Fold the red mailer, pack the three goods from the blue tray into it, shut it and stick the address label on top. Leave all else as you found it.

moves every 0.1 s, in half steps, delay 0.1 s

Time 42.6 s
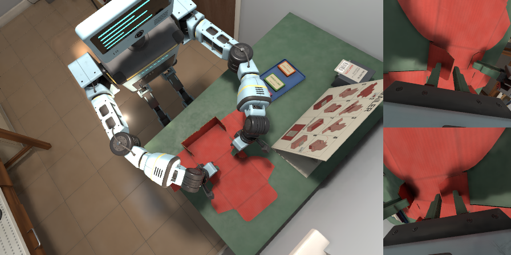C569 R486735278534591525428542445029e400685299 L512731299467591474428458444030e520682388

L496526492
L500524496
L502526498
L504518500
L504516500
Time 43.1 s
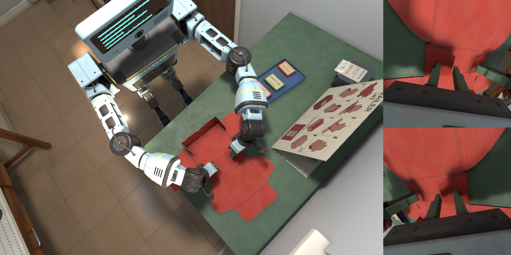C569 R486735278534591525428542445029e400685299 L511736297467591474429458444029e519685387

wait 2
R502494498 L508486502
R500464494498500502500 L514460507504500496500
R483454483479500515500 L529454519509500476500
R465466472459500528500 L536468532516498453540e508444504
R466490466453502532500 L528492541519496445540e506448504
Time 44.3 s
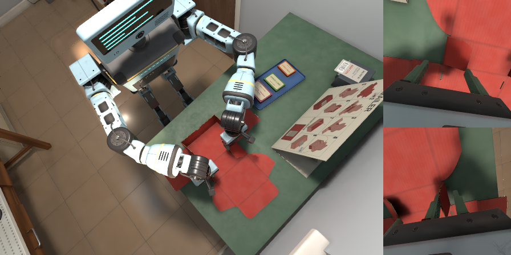C569 R479729268509599489421500439030e402674300 L512732313510599487421500438094e525673394

L445524555e517500523
R500502500500500500494 L477522521500500500500e504504506
R502500498500500500494 L494520502
R500502498500500500494 L498520500
R500502500500500500494 L500522500
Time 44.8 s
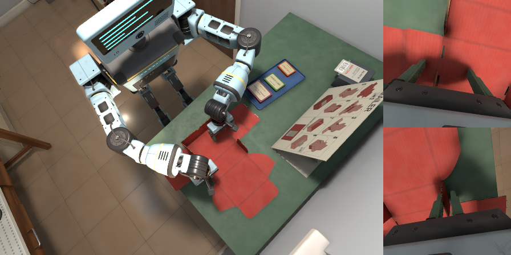C569 R479729268509599489421500439018e402674300 L501738324513598484421500438101e530674399

R500500502500500500495 L500524500
R502502500500500500496 L500526500
R502504498500500500497 L500528500
hold
R498504496500500502497
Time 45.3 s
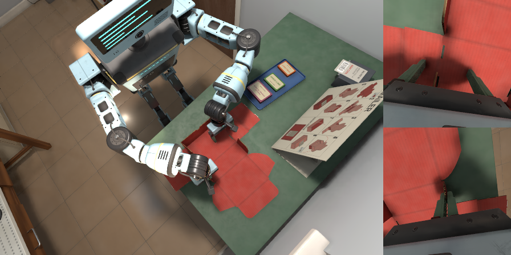C569 R479729269509599489421500439004e402674300 L500739324513598483421500438101e529675399

hold
R498504494
R498502494500502502504
R494498500498500500500
R491492512496496498500
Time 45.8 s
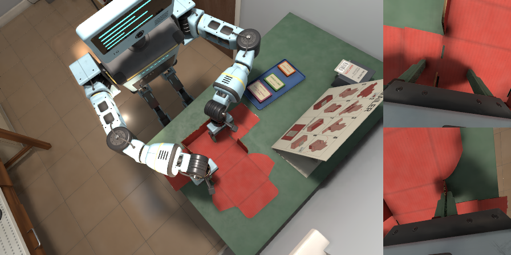C569 R480729269509599489422501438002e402675300 L500739324513598483421500438101e529675399

R483486523496496498500e465482482
R477480531498496498500e461474482
R474484537498496498500e459480482
R472490541498496498500 L504528500500496500500
R472498545500496498500 L504528500
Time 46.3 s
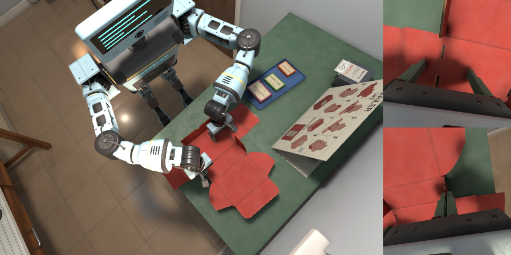C569 R475726273513598483422500438003e392670295 L500739324512598483420500440101e529674399

R472504545500496496500
R472514545500496498504
R474524543500496498500
R478534539498496498500
R480542535500496498500
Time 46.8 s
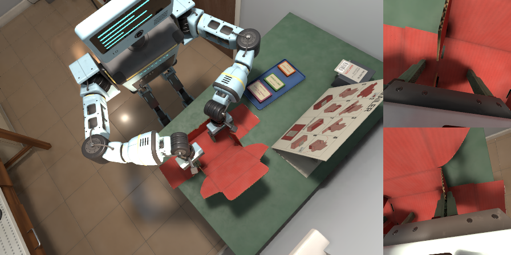C569 R467726283519595476422500438003e381670291 L500739324513598483420500440101e529675399

R489544525
R498540510504496502504e504510500
R508542500
R512544493
R512546491
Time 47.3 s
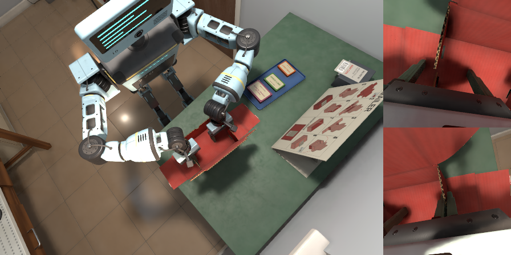C569 R464732288520594474422499437003e378671290 L500739324514598483420500440100e529675399

R512544489
R510546492
R508552492
R508548492
hold
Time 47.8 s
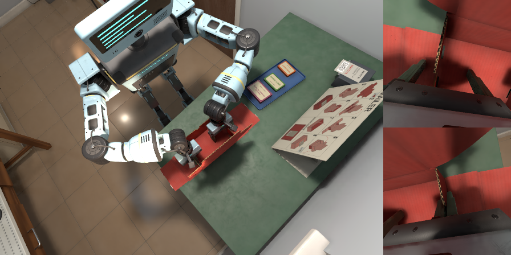C569 R465737287520594474423499437003e379674291 L500739324514597483422500438100e529675399

hold
hold
R506522494506500502490 L502494500
R506522494 L502458502
L502414508e507454514
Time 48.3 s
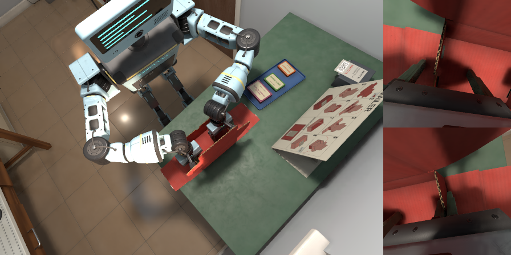C569 R465738287520595475423499436003e380675291 L500739324514598484422501438100e529675399

R500522498504500500500 L507394524500502502460e511442525
R500522498506500498500 L536398540500500508460e529450557
R500520498508500496500 L567410555501500512460
R500520498512500491500 L589426568501500514460
R502520498513500487500 L597440571501500516461
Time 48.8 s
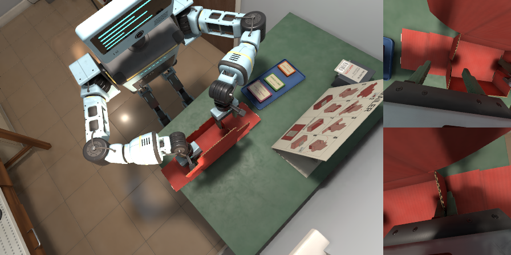C569 R466738286522595477423502436002e378675290 L505716331510598483421497438077e535663411

R502520498515500485500 L602456573501500516500e531500601
R502518498517500483500 L606468577503500514500e523504597
R502518498519500479500 L610482579503498514500e516510589
R502518498519500479500 L602502575503498516500e510516580
Re480516499 L581536556501500514500
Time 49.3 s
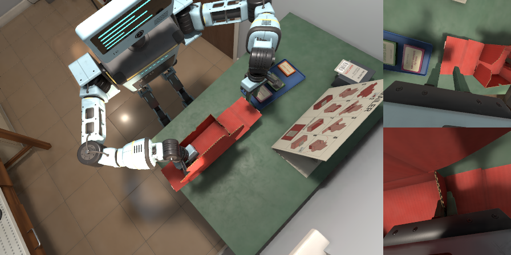C569 R466738286538592490425524438002e369680289 L535702355495599484423486438030e543664438

R502518498506502496500 L550576534501500514500
L495588486501500514500
L448584450501500514500
L442550449
R502518498500500500500 L460518466
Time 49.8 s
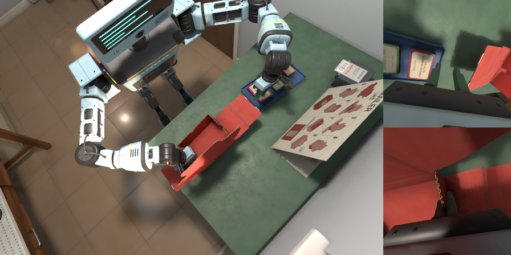C569 R466738286542590494427531439002e366681288 L542716360482597484425476438030e544671443

R502520500498500504500 L477488479
R502520500496500506500 L483472483
R502520500494500508500 L483472481502500500500
R502520500493500512500 L485478475
R502520500491500514500 L486484465502500498500
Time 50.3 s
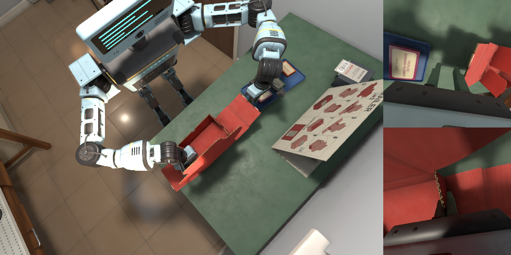C569 R466738286540591492426527439002e368680289 L533717353480597483426474438030e543670437

R502520500491498516500 L486488457
R500510498493498520500 L479492447502500496500
R500502498495498522500 L475494439504500496500
R500502498493500520500 L467488437506500496500e477480431
R500506500491500512500 L453480446504498494500
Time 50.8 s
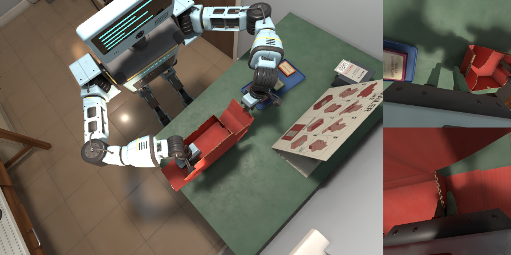C569 R466738286524596483423508437002e377676290 L528712340483598486425478438030e540668423

R498516502490500504500 L428480469502498494500
R498524502494500500500 L414486492502500496500
R498524502498500500500 L440494499
L480500499
L500502498502500502500
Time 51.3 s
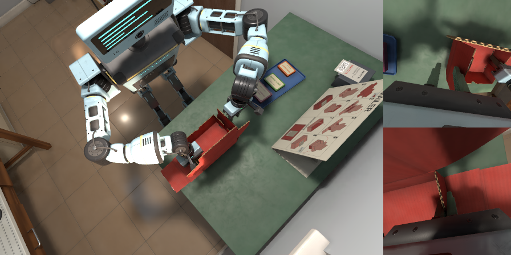C569 R466738286521595475423500437002e380676290 L511708333487599488424483437030e536664412

L502502500
hold
hold
hold
L491502486496498496522
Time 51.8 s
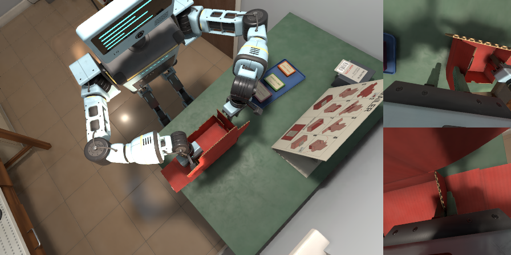C569 R466738286520595475423500437002e380675290 L511708333487599489425483437030e536664412

L485504477492496492540
L483516477488498497540
L485532483486500501539e504512504
L487542485488500501500e506518510
L487544487488502501505e506522508
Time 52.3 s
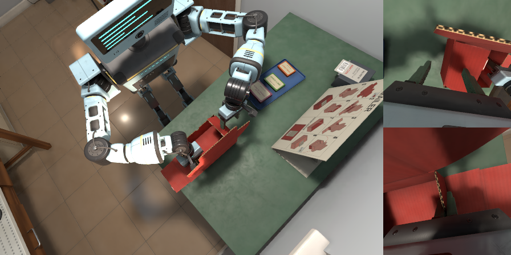C569 R466738286520595475423500437002e380675290 L507713329490597479425479437083e536665412

L487544487492502500500
L485540487496500498472
L481532483502500496500
L481526481506500494476
L483526485510498490500
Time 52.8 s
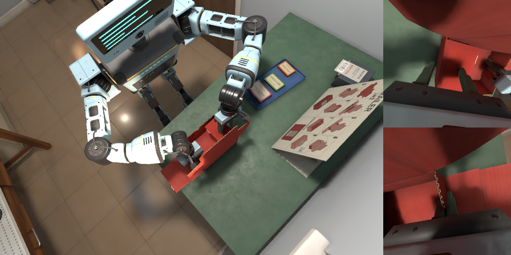C569 R466738286520595474423499437002e380675291 L502722325491596474425477439052e536670410

L490530490513498485495
L494536492515498483500
L492544492515498485500
L494552494511498487500
L494556494508498492500e485514477
